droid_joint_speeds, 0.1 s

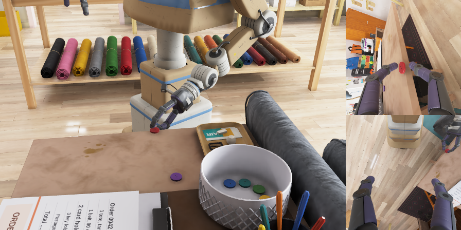R joints 133 -12 -108 79 -70 45 93, 347 2 318, 0 0 -100, 0 100 0, 126, tips 0 -74 146, 0 74 147. L joints -49 -3 -3 115 9 0 16, 264 292 6, 90 12 -43, -36 -36 -86, 24, tips 0 21 146, 0 -20 147. Torso joints 490. Camera 727 1023 538, -51 -70 -49, -81 59 0

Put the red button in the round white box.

[0.00, 0.00, 0.00, 0.00, 0.00, 0.00, 0.00, 0.00, 0.000, 0.000, 0.000, 0.000, 0.000, 0.000, -0.01, 0.01, -0.02, 0.01, 0.02, 0.02, -0.12, 0.81, 0.000, 0.000, 0.000, 0.000, 0.000, 0.000, 0.000]
